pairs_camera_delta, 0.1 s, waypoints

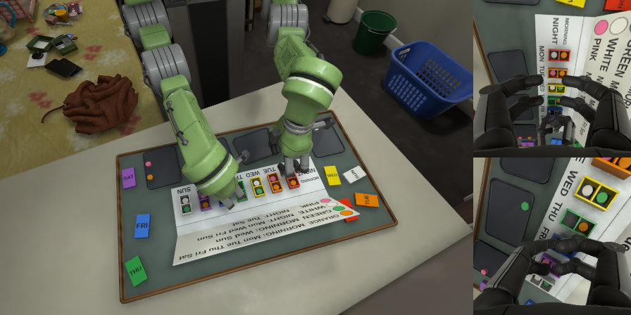R -41 74 664, 1 23 97, 67 72 -18, 0, tips 0 0 146, 18 11 108, -18 11 109, -18 -11 109. L 119 5 618, 0 48 88, 27 84 -46, 25, tips 18 21 130, 18 -20 131, -18 -20 131, -18 20 130. Base. Camera 666, 0 -49 -87

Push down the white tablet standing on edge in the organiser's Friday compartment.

R: position x=+0 y=+1 z=+2 rotation rx=-0.2 ry=+0.0 rz=-0.2 index index_x=+0 index_y=+1 index_z=+1 middle middle_x=+0 middle_y=+0 middle_z=+0 ring ring_x=+0 ring_y=+0 ring_z=+0 | L: position x=+0 y=+0 z=+0 rotation rx=+0.0 ry=-0.4 rz=+0.3 grip=+1 thumb thumb_x=+0 thumb_y=+0 thumb_z=+0 index index_x=+0 index_y=+0 index_z=+0 middle middle_x=+0 middle_y=+0 middle_z=+0 ring ring_x=+0 ring_y=+0 ring_z=+0 | base forward=+0 left=+0 turn_left=+0.0
